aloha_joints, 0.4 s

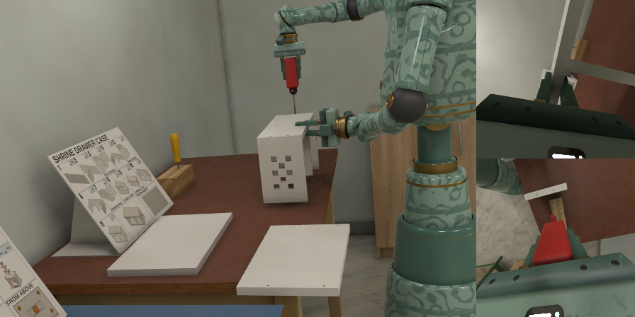R joints 77 68 -79 103 118 -108 -17, 427 -383 1139, 0 -1 -100, 100 -8 0, 42. L joints 17 19 -79 92 -62 -68 36, 394 -11 1005, 95 -31 1, 0 -3 -100, 17. Torso joints 506. Base. Camera 302 1728 1297, 16 -96 -21, -98 -14 -11
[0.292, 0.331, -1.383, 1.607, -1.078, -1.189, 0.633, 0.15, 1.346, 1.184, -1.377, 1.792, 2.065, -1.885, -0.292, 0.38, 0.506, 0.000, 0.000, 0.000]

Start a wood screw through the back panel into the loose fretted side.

[0.292, 0.330, -1.386, 1.601, -1.099, -1.198, 0.645, 0.00, 1.565, 1.041, -1.408, 1.820, 2.306, -2.112, 0.005, 0.29, 0.506, 0.000, 0.000, 0.000]
